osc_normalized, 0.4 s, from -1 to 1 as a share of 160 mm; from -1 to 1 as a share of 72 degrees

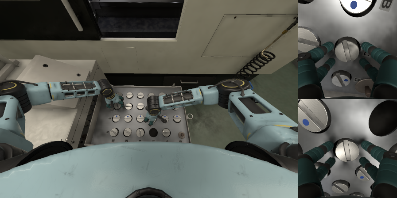R 313 -25 46, -1 0 -100, -78 62 0, 49, tips 18 -33 131, 19 33 131, -19 33 131, -19 -33 131. L 414 231 46, 0 0 -100, -20 98 0, 50, tips 19 33 131, 19 -33 131, -19 -33 131, -19 33 131. Base. Head 0 62. Camera 118 0 698, 47 0 -88, 0 -100 0

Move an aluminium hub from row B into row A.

[0.002, -0.002, -0.010, 0.000, 0.000, 0.000, 0.13, 0.000, 0.016, 0.000, 0.000, -0.019, 0.000, 0.000, -0.017, 0.000, 0.000, 0.013, -0.001, -0.006, -0.001, -0.012, 0.000, 0.000, 0.000, 0.14, 0.000, -0.016, 0.000, 0.000, 0.015, 0.000, 0.000, 0.017, 0.000, 0.000, -0.017, 0.000, 0.000, 0.000, 0.000, 0.000, 0.000]
